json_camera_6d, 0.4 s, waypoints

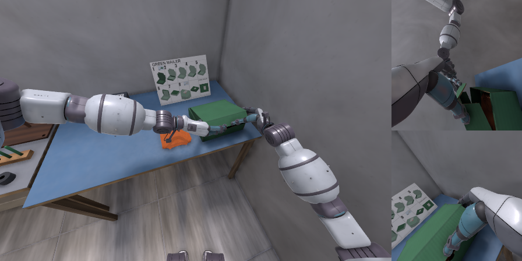R 254 -82 750, -68 -7 73, 62 -58 53, 119, tips 22 -15 151, 30 129 154, 6 131 155. L 79 -28 681, 60 -21 77, -79 -29 53, 119, tips 22 13 152, 30 -129 154, 6 -130 154. Base. Head 0 50. Camera 1457, 0 -64 -77
{"right": {"position": [0.254, -0.082, 0.750], "rotation": [-0.388, -0.811, -0.438, 0.620, -0.582, 0.527], "gripper": 0.119, "thumb": [0.022, -0.015, 0.151], "index": [0.030, 0.129, 0.154], "middle": [0.006, 0.131, 0.155]}, "left": {"position": [0.079, -0.028, 0.681], "rotation": [-0.116, 0.933, 0.342, -0.794, -0.294, 0.532], "gripper": 0.119, "thumb": [0.022, 0.013, 0.152], "index": [0.030, -0.129, 0.154], "middle": [0.006, -0.130, 0.154]}, "base": [0.000, 0.000, 0.000], "head": [0.001, 0.874]}

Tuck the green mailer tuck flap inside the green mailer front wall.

{"right": {"position": [0.246, -0.079, 0.753], "rotation": [-0.403, -0.807, -0.432, 0.645, -0.585, 0.491], "gripper": 0.109, "thumb": [0.021, -0.014, 0.151], "index": [0.031, 0.112, 0.158], "middle": [0.005, 0.131, 0.155]}, "left": {"position": [0.084, -0.027, 0.683], "rotation": [-0.120, 0.929, 0.350, -0.778, -0.307, 0.548], "gripper": 0.107, "thumb": [0.018, 0.000, 0.155], "index": [0.030, -0.129, 0.154], "middle": [0.006, -0.130, 0.154]}, "base": [0.000, 0.000, 0.000], "head": [0.001, 0.874]}
